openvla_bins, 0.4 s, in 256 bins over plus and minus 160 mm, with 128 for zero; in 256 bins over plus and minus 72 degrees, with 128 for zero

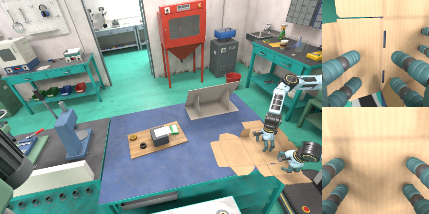R 670 246 1088, 13 80 58, -1 -59 81, 70, tips 18 -43 131, 19 43 131, -19 42 131, -19 -43 131. L 678 307 913, 11 51 85, -7 -85 52, 35, tips 18 26 131, 19 -25 131, -19 -25 131, -19 26 131. Base. Camera 936, -13 -80 -58

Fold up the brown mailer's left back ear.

128 128 128 128 128 128 156 129 128 128 128 128 128 128 128 128 128 128 128 73 151 121 137 127 128 80 128 128 128 128 128 128 128 128 128 128 128 128 128 128 128
